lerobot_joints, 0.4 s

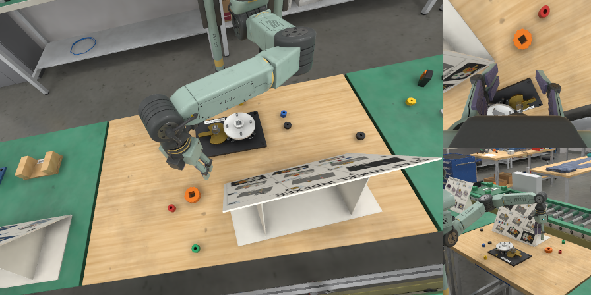R joints -13 107 86 77 73 98 140, 741 -265 124, -2 0 -100, -44 -90 1, 72. Torso joints 608. Base. Camera 1009 -138 674, -50 -6 -86, 13 98 -14
{"j1.pos": -13.2, "j2.pos": 106.6, "j3.pos": 85.6, "j4.pos": 77.2, "j5.pos": 73.5, "j6.pos": 98.4, "j7.pos": 140.4, "grip.pos": 60, "t1.pos": 607.6, "forward.pos": 0.0, "left.pos": 0.0, "turn_left.pos": 0.0}

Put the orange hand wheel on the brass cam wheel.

{"j1.pos": -5.0, "j2.pos": 102.1, "j3.pos": 90.9, "j4.pos": 65.9, "j5.pos": 78.5, "j6.pos": 94.3, "j7.pos": 140.5, "grip.pos": 60, "t1.pos": 607.7, "forward.pos": 0.0, "left.pos": 0.0, "turn_left.pos": 0.0}
